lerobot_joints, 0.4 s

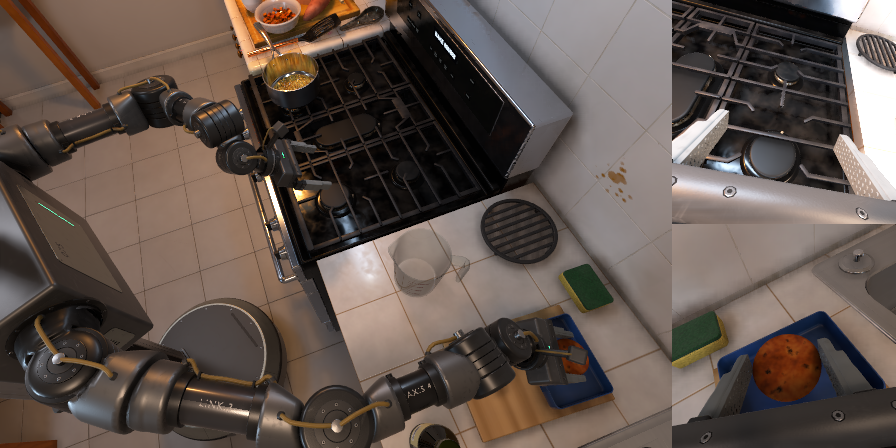R joints 78 57 -81 44 -32 -26 -75, 698 -774 988, 60 -56 -58, -68 -73 0, 69. L joints 80 -1 -75 89 -68 -57 -46, 633 -111 1041, 75 -32 -58, -39 -92 0, 110. Torso joints 742. Base. Camera 340 -590 1767, 26 40 -88, 73 -67 -9
{"right_j1.pos": 77.6, "right_j2.pos": 57.2, "right_j3.pos": -81.2, "right_j4.pos": 44.0, "right_j5.pos": -31.8, "right_j6.pos": -25.6, "right_j7.pos": -75.1, "right_grip.pos": 62, "left_j1.pos": 80.1, "left_j2.pos": -0.7, "left_j3.pos": -75.1, "left_j4.pos": 88.7, "left_j5.pos": -68.3, "left_j6.pos": -57.0, "left_j7.pos": -46.1, "left_grip.pos": 100, "t1.pos": 742.2, "forward.pos": 0.0, "left.pos": 0.0, "turn_left.pos": 0.0}

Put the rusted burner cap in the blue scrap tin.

{"right_j1.pos": 73.3, "right_j2.pos": 55.4, "right_j3.pos": -81.7, "right_j4.pos": 41.8, "right_j5.pos": -27.3, "right_j6.pos": -24.3, "right_j7.pos": -74.5, "right_grip.pos": 54, "left_j1.pos": 80.1, "left_j2.pos": -0.6, "left_j3.pos": -75.1, "left_j4.pos": 88.9, "left_j5.pos": -68.4, "left_j6.pos": -57.0, "left_j7.pos": -46.0, "left_grip.pos": 100, "t1.pos": 742.2, "forward.pos": 0.0, "left.pos": 0.0, "turn_left.pos": 0.0}
